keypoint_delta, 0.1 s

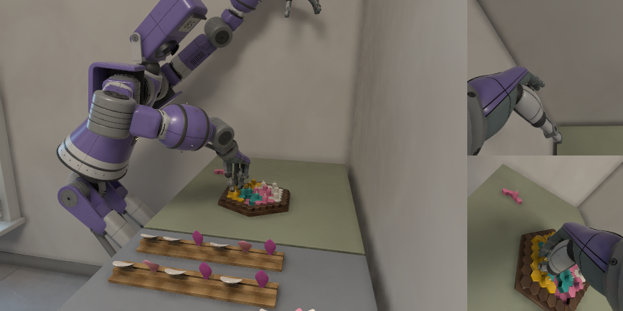R 6 399 1062, 0 100 2, 56 -2 83, 8, tips 15 36 125, 24 59 126, 7 59 125, -10 41 59. L 248 -149 1391, 20 95 -23, -97 17 -14, 96, tips 15 12 123, 21 -106 124, 4 -106 125, -13 -107 122. Base. Camera 1251, 0 27 96, 100 -1 0

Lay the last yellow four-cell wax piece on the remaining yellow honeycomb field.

R500505500505500507495500493t499505499i499498499m500498500r500501500 L500500500
